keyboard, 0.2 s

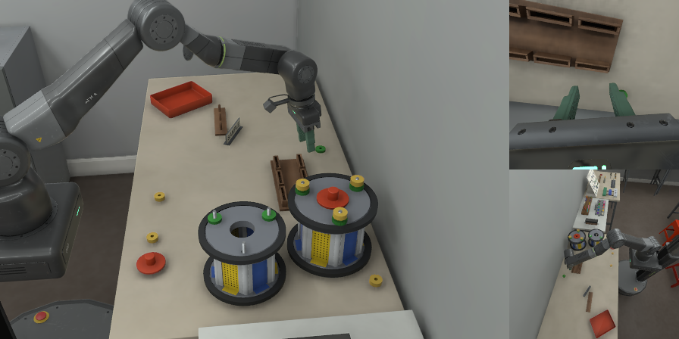R 125 820 1245, 13 99 4, -33 0 94, 46. Base. Camera 903, -1 59 81, 100 2 0

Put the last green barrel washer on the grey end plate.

> d23 f17 w38 q1 l1
